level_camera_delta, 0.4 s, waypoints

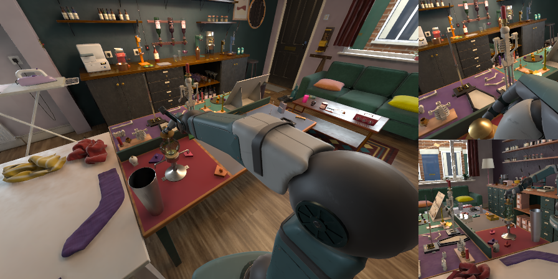R -182 352 523, -74 64 18, 23 0 97, 16, tips 15 25 124, 15 67 125, 6 45 63. Camera 1455, 0 62 78, 100 0 0

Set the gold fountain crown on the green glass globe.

R501505500500501500485t501511498i502489497m500500500
